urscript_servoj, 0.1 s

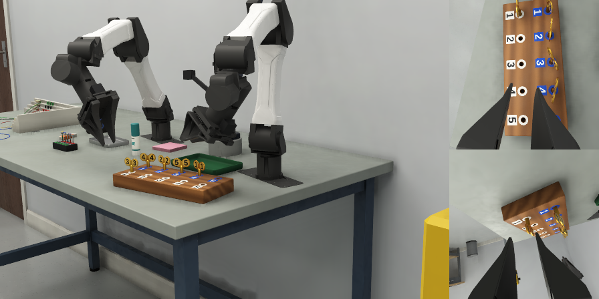R joints 37 36 66 57 50 -51, 393 57 101, -18 67 -72, -98 -14 11, 28. L joints -34 -11 124 69 55 61, 291 300 135, 30 -49 -82, -95 -17 -25, 28. Camera 990 1559 429, -52 -82 -22, -84 54 -2
servoj([0.6497, 0.6331, 1.1577, 0.9962, 0.8755, -0.8929]) # right
rq_move(159) # right
servoj([-0.5946, -0.1955, 2.1599, 1.2049, 0.9603, 1.0698]) # left
rq_move(159) # left

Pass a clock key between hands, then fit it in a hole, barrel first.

servoj([0.6812, 0.7051, 1.0798, 1.0062, 0.8272, -0.9929]) # right
servoj([-0.6512, -0.2648, 2.2279, 1.2022, 0.9258, 1.1429]) # left
